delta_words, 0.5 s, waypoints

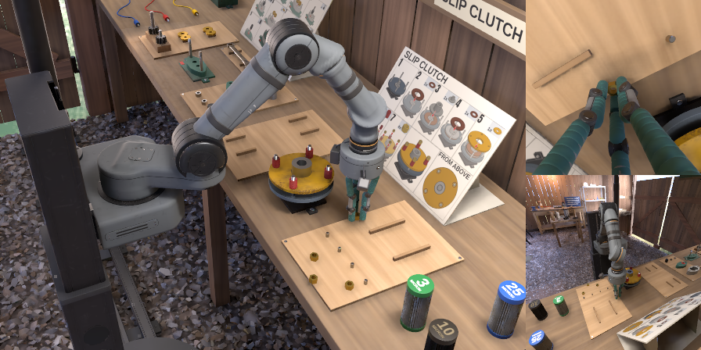R 221 1008 1173, 1 100 1, -79 1 -62, 16. Base. Camera 1027, 0 60 80, 100 1 0

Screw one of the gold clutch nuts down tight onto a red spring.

R left 22 up 88 away 31 ccw 14 close 7
